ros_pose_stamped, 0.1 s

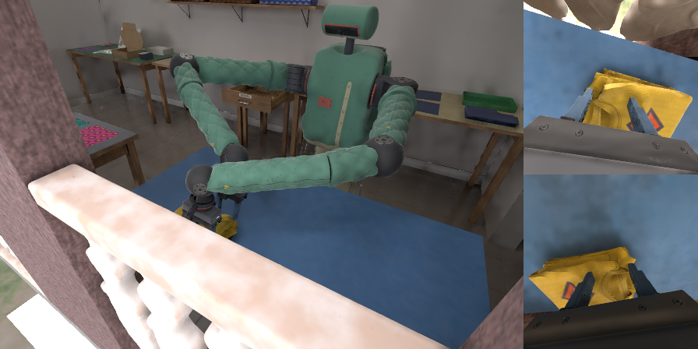R 814 -136 90, 17 -9 -98, 0 100 -9, 60. L 942 -137 91, 7 -9 -99, 0 -100 9, 62. Base. Camera 1367 323 725, -72 -42 -56, -51 86 1
right_pose: {position: {x: 0.8136, y: -0.1358, z: 0.0902}, orientation: {x: -0.002, y: 0.995, z: -0.044, w: 0.087}}
right_gripper: {position: 0.0604}
left_pose: {position: {x: 0.9420, y: -0.1368, z: 0.0909}, orientation: {x: 0.998, y: 0.000, z: 0.034, w: 0.045}}
left_gripper: {position: 0.0620}
base: {forward: 0.0000, left: 0.0000, turn_left: 0.000}

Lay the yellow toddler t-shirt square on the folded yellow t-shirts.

right_pose: {position: {x: 0.8141, y: -0.1364, z: 0.0814}, orientation: {x: -0.002, y: 0.995, z: -0.048, w: 0.087}}
left_pose: {position: {x: 0.9427, y: -0.1367, z: 0.0820}, orientation: {x: 0.998, y: 0.001, z: 0.030, w: 0.049}}
